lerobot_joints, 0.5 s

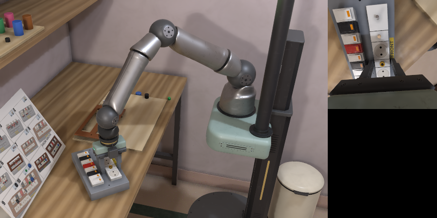R joints -24 55 32 88 -35 48 -62, 455 410 48, 0 0 -100, -75 -66 0, 51. Torso joints 528. Base. Camera 23 1431 996, 19 -83 -53, -97 -24 2
{"j1.pos": -23.9, "j2.pos": 54.6, "j3.pos": 31.5, "j4.pos": 88.0, "j5.pos": -35.3, "j6.pos": 47.8, "j7.pos": -62.0, "grip.pos": 46, "t1.pos": 527.9, "forward.pos": 0.0, "left.pos": 0.0, "turn_left.pos": 0.0}

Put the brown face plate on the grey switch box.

{"j1.pos": -23.4, "j2.pos": 53.4, "j3.pos": 32.2, "j4.pos": 88.1, "j5.pos": -34.7, "j6.pos": 48.9, "j7.pos": -62.3, "grip.pos": 46, "t1.pos": 528.5, "forward.pos": 0.0, "left.pos": 0.0, "turn_left.pos": 0.0}
